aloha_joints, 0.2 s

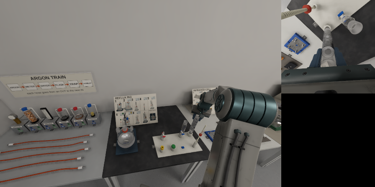R joints 10 29 -1 94 1 45 0, 625 -108 210, 19 -4 -98, 20 98 0, 32. Torso joints 517. Base. Camera 10 174 762, 82 23 -53, 27 -96 0
[0.173, 0.512, -0.021, 1.647, 0.015, 0.783, 0.002, 0.29, 0.517, 0.000, 0.000, 0.000]

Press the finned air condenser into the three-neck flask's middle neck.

[0.172, 0.444, -0.023, 1.612, 0.013, 0.884, 0.003, 0.00, 0.517, 0.000, 0.000, 0.000]
